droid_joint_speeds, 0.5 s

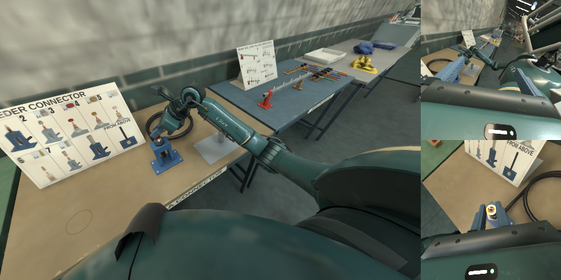R joints 47 15 -39 96 -119 78 -20, 521 28 188, 24 68 -69, 94 -34 -1, 21. L joints 22 51 72 140 -37 87 19, 168 252 498, 45 -89 -7, -89 -45 9, 110. Torso joints 428. Base. Head -21 47. Camera 104 -28 536, 64 -24 -73, -35 -94 0

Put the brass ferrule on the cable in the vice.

[-0.03, -0.02, 0.03, -0.01, -0.02, 0.02, -0.03, 1.00, 0.00, -0.01, 0.00, 0.00, 0.00, 0.00, 0.00, 0.00, 0.001, 0.000, 0.000, 0.000, 0.00, 0.00]
